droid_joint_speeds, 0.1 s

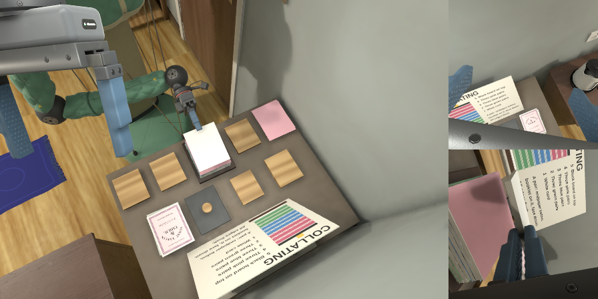R joints 1 13 -59 116 -65 -80 -18, 542 39 933, 94 -25 -23, 23 -6 97, 5. L joints 120 13 -90 96 80 -67 43, 760 -241 1591, 62 -38 -69, -67 -71 -21, 110. Torso joints 874. Base. Camera 946 -195 1859, -28 25 -93, 64 77 2

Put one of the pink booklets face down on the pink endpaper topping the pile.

[0.00, 0.05, -0.06, -0.10, -0.15, 0.09, 0.18, 1.00, 0.00, 0.00, 0.00, 0.00, 0.00, 0.00, 0.00, 0.00, -0.001, 0.000, 0.000, 0.00]
